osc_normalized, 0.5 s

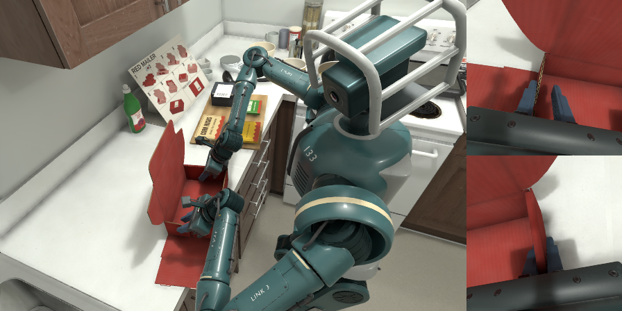R 464 -98 26, 53 6 -84, 11 -99 0, 10. L 449 128 53, 72 2 -70, 5 -100 3, 26. Base. Camera 170 554 788, 19 -70 -69, -97 -23 -3

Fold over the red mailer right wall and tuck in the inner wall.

[-0.003, -0.001, 0.006, 0.004, 0.003, -0.007, 0.85, 0.075, -0.208, -0.061, -0.375, 0.300, -0.005, 0.24, 0.000, 0.000, 0.000]
